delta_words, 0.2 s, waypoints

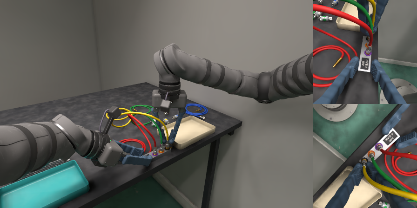R 41 346 528, 0 100 1, -100 0 0, 7. L -36 372 465, 64 59 49, 61 0 -79, 27. Camera 396, 1 39 92, 100 -1 0

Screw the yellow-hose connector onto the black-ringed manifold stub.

R right 4 near 1 cw 31 close 7 L left 1 down 1 tipaway 0 close 10
